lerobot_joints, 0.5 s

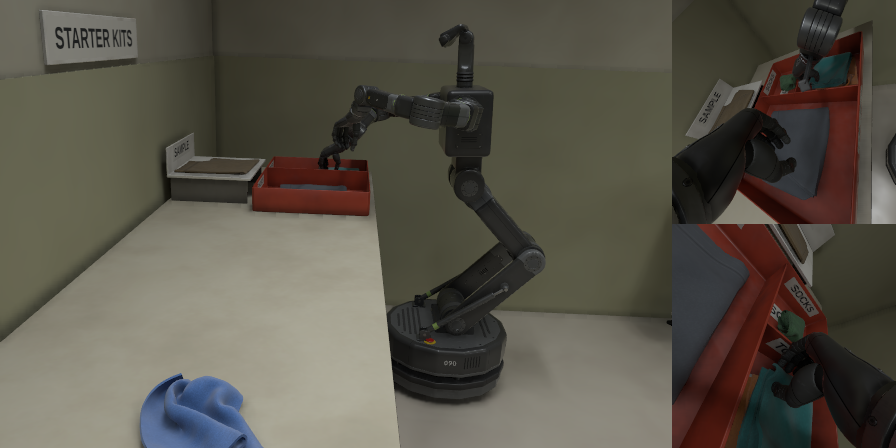R joints 84 24 -98 98 40 -92 82, 524 -107 64, -1 -28 -96, 99 -15 3, 23, tips 15 27 124, 21 66 125, 4 65 125, -13 66 122, -27 68 110. L joints 105 63 -94 118 93 -57 9, 437 183 222, 0 0 -100, -67 74 0, 22, tips 15 -28 124, 21 -66 125, 4 -65 125, -12 -66 122, -27 -68 109. Torso joints 282. Base. Camera 353 2419 602, 5 -96 -29, -100 -6 4
{"right_j1.pos": 83.7, "right_j2.pos": 23.5, "right_j3.pos": -97.8, "right_j4.pos": 97.9, "right_j5.pos": 39.8, "right_j6.pos": -91.6, "right_j7.pos": 82.4, "right_grip.pos": 24, "right_thumb_x.pos": 15.2, "right_thumb_y.pos": 27.5, "right_thumb_z.pos": 124.1, "right_index_x.pos": 20.9, "right_index_y.pos": 66.3, "right_index_z.pos": 125.2, "right_middle_x.pos": 3.9, "right_middle_y.pos": 65.1, "right_middle_z.pos": 124.8, "right_ring_x.pos": -12.8, "right_ring_y.pos": 65.9, "right_ring_z.pos": 121.9, "right_little_x.pos": -27.3, "right_little_y.pos": 67.9, "right_little_z.pos": 109.7, "left_j1.pos": 105.2, "left_j2.pos": 62.9, "left_j3.pos": -93.7, "left_j4.pos": 117.9, "left_j5.pos": 93.1, "left_j6.pos": -57.1, "left_j7.pos": 8.7, "left_grip.pos": 23, "left_thumb_x.pos": 15.2, "left_thumb_y.pos": -28.2, "left_thumb_z.pos": 124.4, "left_index_x.pos": 20.6, "left_index_y.pos": -65.7, "left_index_z.pos": 125.2, "left_middle_x.pos": 4.1, "left_middle_y.pos": -65.4, "left_middle_z.pos": 125.0, "left_ring_x.pos": -12.3, "left_ring_y.pos": -65.8, "left_ring_z.pos": 121.6, "left_little_x.pos": -27.3, "left_little_y.pos": -67.8, "left_little_z.pos": 109.4, "t1.pos": 281.9, "forward.pos": 0.0, "left.pos": 0.0, "turn_left.pos": 0.0}

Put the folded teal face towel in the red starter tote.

{"right_j1.pos": 85.1, "right_j2.pos": 23.5, "right_j3.pos": -97.9, "right_j4.pos": 98.0, "right_j5.pos": 41.3, "right_j6.pos": -91.6, "right_j7.pos": 82.1, "right_grip.pos": 23, "right_thumb_x.pos": 14.8, "right_thumb_y.pos": 27.6, "right_thumb_z.pos": 123.9, "right_index_x.pos": 20.9, "right_index_y.pos": 66.3, "right_index_z.pos": 125.3, "right_middle_x.pos": 3.9, "right_middle_y.pos": 66.2, "right_middle_z.pos": 125.8, "right_ring_x.pos": -12.4, "right_ring_y.pos": 65.3, "right_ring_z.pos": 121.9, "right_little_x.pos": -27.3, "right_little_y.pos": 68.4, "right_little_z.pos": 109.7, "left_j1.pos": 105.0, "left_j2.pos": 62.9, "left_j3.pos": -93.9, "left_j4.pos": 117.9, "left_j5.pos": 92.9, "left_j6.pos": -56.9, "left_j7.pos": 8.7, "left_grip.pos": 23, "left_thumb_x.pos": 15.1, "left_thumb_y.pos": -27.8, "left_thumb_z.pos": 124.3, "left_index_x.pos": 20.7, "left_index_y.pos": -66.1, "left_index_z.pos": 125.6, "left_middle_x.pos": 4.1, "left_middle_y.pos": -66.0, "left_middle_z.pos": 125.2, "left_ring_x.pos": -12.5, "left_ring_y.pos": -66.0, "left_ring_z.pos": 121.7, "left_little_x.pos": -27.3, "left_little_y.pos": -67.8, "left_little_z.pos": 109.4, "t1.pos": 283.4, "forward.pos": 0.0, "left.pos": 0.0, "turn_left.pos": 0.0}
